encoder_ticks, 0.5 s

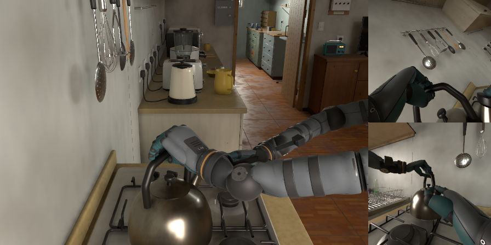R joints 68 -15 -93 67 -166 0 -89, 334 377 124, -27 78 -57, 53 61 58, 42, tips 51 86 77, 26 139 103, 5 147 109, -9 38 58, -20 38 55. L joints 61 117 -80 93 47 31 52, 405 542 249, 82 -1 -58, -58 0 -82, 0, tips 15 -38 123, 22 -51 126, 4 -45 122, -12 -45 121, -28 -49 109. Torso joints 762. Camera -89 971 561, 67 -66 -35, -70 -71 0
2823,1872,988,2812,163,2049,1032,42,51,86,77,26,139,103,5,147,109,-9,38,58,-20,38,55,2742,3383,1132,3110,2588,2403,2636,0,15,-38,123,22,-51,126,4,-45,122,-12,-45,121,-28,-49,109,762

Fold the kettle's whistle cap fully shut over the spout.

2883,1954,984,2919,195,2072,1058,39,51,87,77,26,139,102,2,143,112,-10,37,59,-20,39,55,2756,3390,1138,3127,2603,2367,2623,0,21,-72,106,18,-28,115,4,-43,120,-12,-44,121,-27,-48,109,762
